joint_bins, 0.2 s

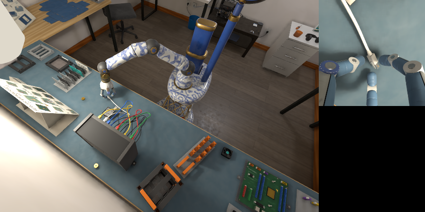R joints 58 49 16 65 -8 61 30, 480 -451 30, 14 -3 -99, 28 -96 6, 30, tips 0 -23 147, 20 11 147, -19 11 147. Torso joints 413. Base. Camera 919 126 953, -49 -18 -85, -44 89 7

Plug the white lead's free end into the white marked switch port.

124 121 121 138 133 118 156 33 128 132 126 122 125 126 134 125 125 128 128 128 128
